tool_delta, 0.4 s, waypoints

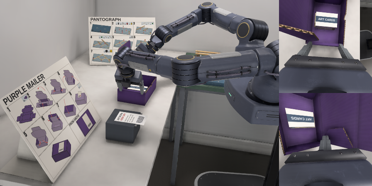R -5 566 1531, -64 75 -17, -77 -60 21, 0. L -13 602 1332, 15 86 49, 96 0 -28, 91. Base. Camera 677, 2 42 91, 100 -4 0

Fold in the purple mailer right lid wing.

R517509514494492498501 L494500511501498500500 B500500500
